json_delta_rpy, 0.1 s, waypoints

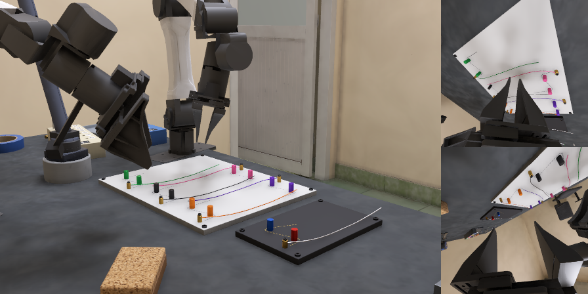R 334 -81 117, 48 63 -61, -70 69 17, 75. L 232 180 75, -4 -28 -96, 76 61 -22, 16. Camera 924 -622 330, -60 76 -25, 78 62 -1

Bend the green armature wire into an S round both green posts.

{"right": {"rotation": {"roll": 0.0, "pitch": 0.0, "yaw": 0.1}}, "left": {"position": {"x": -0.1, "y": -7.1, "z": -5.5}, "rotation": {"roll": 3.3, "pitch": -4.1, "yaw": -18.5}}}
